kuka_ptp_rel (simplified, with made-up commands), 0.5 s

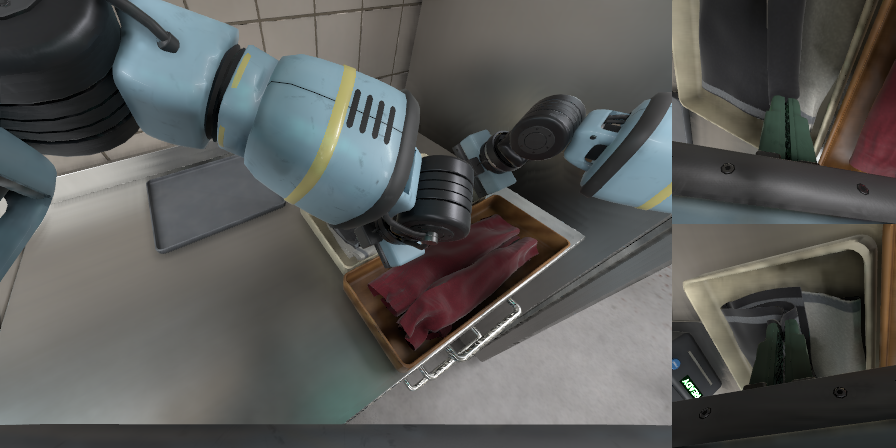R joints 123 52 -96 96 83 -58 -72, 631 -251 44, 44 25 -86, -76 -41 -50, 5. L joints 145 -9 -116 95 -90 78 39, 479 -54 43, 44 23 -87, -77 -41 -49, 2. Torso joints 379. Base. Head 0 49. Camera 203 0 398, 66 0 -75, 0 -100 0

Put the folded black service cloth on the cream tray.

R: PTP_REL {A1 0.06, A2 -1.36, A3 0.34, A4 -1.65, A5 0.29, A6 -0.25, A7 -0.41}
R: GRIP(29.0)
L: PTP_REL {A1 0.12, A2 0.67, A3 0.03, A4 -0.25, A5 0.06, A6 -0.01, A7 -0.94}
L: GRIP(19.9)
